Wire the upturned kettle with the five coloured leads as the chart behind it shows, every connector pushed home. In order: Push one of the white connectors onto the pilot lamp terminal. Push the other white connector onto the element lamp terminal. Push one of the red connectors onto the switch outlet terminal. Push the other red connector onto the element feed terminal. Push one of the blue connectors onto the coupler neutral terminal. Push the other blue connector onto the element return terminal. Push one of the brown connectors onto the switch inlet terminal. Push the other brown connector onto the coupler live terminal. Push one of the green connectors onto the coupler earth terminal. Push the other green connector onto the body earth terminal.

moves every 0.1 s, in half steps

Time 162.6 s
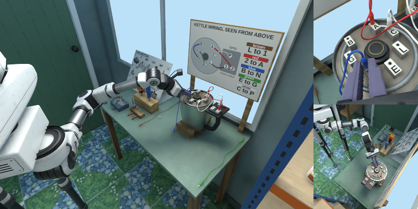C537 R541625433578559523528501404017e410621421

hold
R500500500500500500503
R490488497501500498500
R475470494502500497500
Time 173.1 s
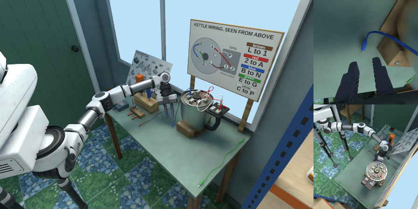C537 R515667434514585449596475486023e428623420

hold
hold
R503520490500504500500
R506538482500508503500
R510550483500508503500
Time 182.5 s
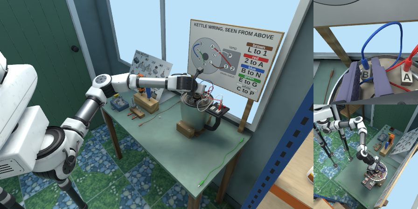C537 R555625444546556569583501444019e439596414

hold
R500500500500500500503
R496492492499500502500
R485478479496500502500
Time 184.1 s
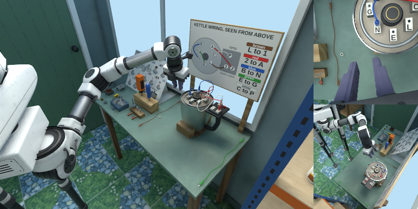C537 R525611425515596526576506435022e432587413

R422566517469506525500e464526518
R421574523471506526500e453512513
R419578525472504524500e454512511
R423580527473504523500e458510509
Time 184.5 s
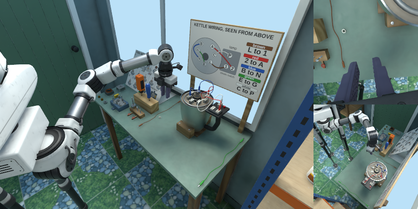C537 R509625430498600505572505431022e424591416

R425584527475504521500e463516510
R425582527477504521500e466520509
R427584525477504521500e474518508
R431586526477504521500e480524507
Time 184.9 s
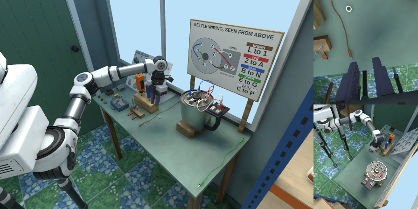C537 R492644436482597486569503428022e416595418

R435584524478504519500e488520506
R439582522478502519500e494522505
R447572518480502517500e501524506
R456564512482504517500e508528506
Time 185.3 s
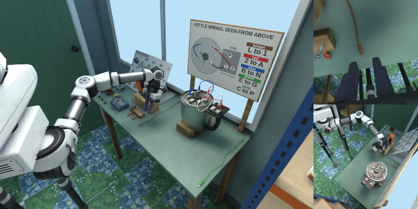C537 R480661440469591472568501426022e415600419

R466554505485504514500e510516503
R474542501489502512500e507510500
R483528500492500507500e504506501
hold
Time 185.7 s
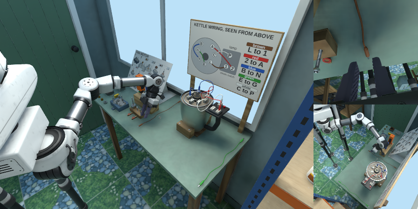C537 R475668440463586466567500426022e417603420

hold
hold
R490516487502502501500
R479534477503504500500
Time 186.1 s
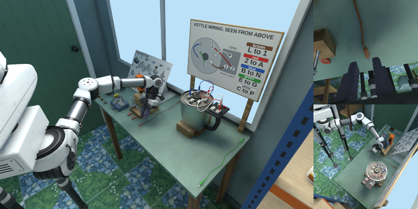C537 R473670438462586467566500425022e416603420

R476546475
R482546481
R487542488
R490532493
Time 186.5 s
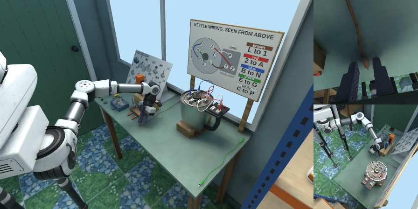C537 R470679435462587468565500424022e411606420

R495516496
hold
R498504499500500500478
hold
hold
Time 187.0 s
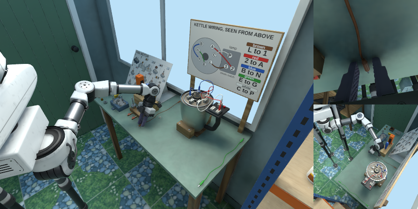C537 R470680435463587468565500424022e410607420

hold
hold
hold
hold
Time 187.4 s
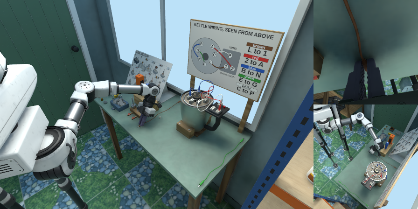C537 R470680434463587468565500424007e410607420

hold
R502480504
R507452508
R513422512504500495500
R515410514507502490500
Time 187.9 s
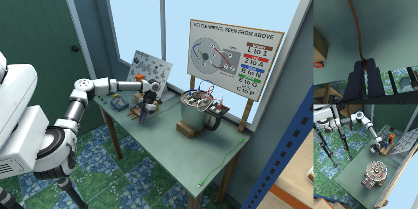C537 R471672436464588469565500424007e410603420

R517402518516502482500
R521398515522502474500
R527398507524502468500e458434476
R534400498524502468500e461444476
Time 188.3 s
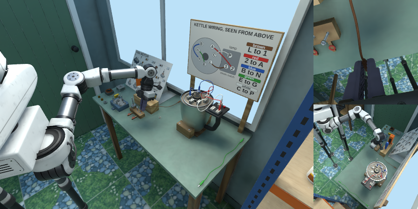C537 R475651439479596482564500423007e404591416

R546410482525502469500e468472486
R555420466525502469500e473490493
R561438445524502468500e477508501
R561454431524502468500e481506498
